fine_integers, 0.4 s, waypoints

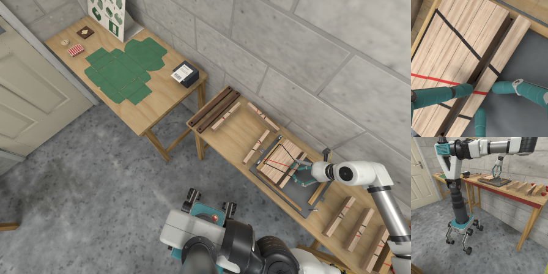R 421 -320 882, 14 29 -95, -37 -87 -32, 31, tips 0 -17 199, 20 14 200, -21 14 200. Base. Head 20 69. Camera 107 8 1784, 34 13 -93, 34 -94 -1
42089,-31972,88236,-27635,5606,-1130,3081,0,-1652,19901,1961,1417,20006,-2063,1360,19999,0,0,0,3419,11965

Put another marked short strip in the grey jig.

41718,-32802,91461,-27674,5634,-1008,3645,0,-2422,19903,2025,1257,19917,-2183,1240,19908,-10,-7,0,3419,11965
